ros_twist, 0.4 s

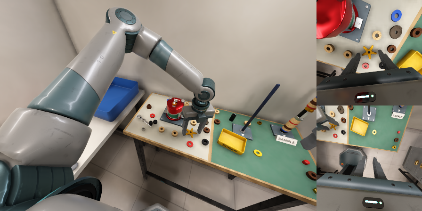R 435 -247 1047, 0 0 -100, 8 -100 0, 29. L 534 45 802, -1 0 -100, 56 -83 0, 72. Base. Camera 130 36 1319, 66 33 -68, 44 -90 0

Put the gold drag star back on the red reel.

right_twist: {linear: {x: 0.000, y: 0.000, z: 0.000}, angular: {x: 0.00, y: 0.00, z: 0.00}}
right_gripper: {position: 0.029}
left_twist: {linear: {x: 0.000, y: 0.002, z: -0.012}, angular: {x: 0.00, y: 0.00, z: 0.00}}
left_gripper: {position: 0.072}
cmd_vel: {linear: {x: 0.000, y: 0.000}, angular: {z: 0.000}}
